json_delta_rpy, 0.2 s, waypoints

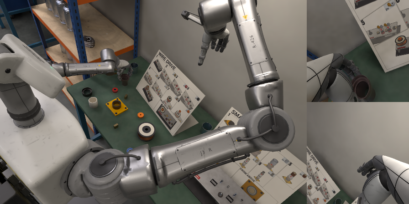R 646 -172 566, 0 0 -100, 100 0 0, 104, tips 9 -10 133, 25 112 135, 7 113 135, -11 113 131. L 722 330 69, 0 0 -100, -100 7 0, 54, tips 13 -16 134, 26 -86 135, 6 -86 135, -11 -44 68. Base. Camera -27 -405 1048, 55 36 -75, 63 -77 9

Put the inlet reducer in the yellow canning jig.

{"right": {"position": {"x": -0.2, "y": -0.1, "z": 0.1}, "rotation": {"roll": -0.2, "pitch": 0.0, "yaw": 0.0}}, "left": {"position": {"x": -24.7, "y": -14.9, "z": 56.6}, "rotation": {"roll": 0.0, "pitch": -0.1, "yaw": 0.0}, "grip": 0.38, "thumb": {"thumb_x": 0.7, "thumb_y": -17.1, "thumb_z": -2.1}, "index": {"index_x": -1.0, "index_y": 9.8, "index_z": -1.0}, "middle": {"middle_x": 0.0, "middle_y": 9.8, "middle_z": -1.9}, "ring": {"ring_x": 0.0, "ring_y": -1.0, "ring_z": -5.1}}}
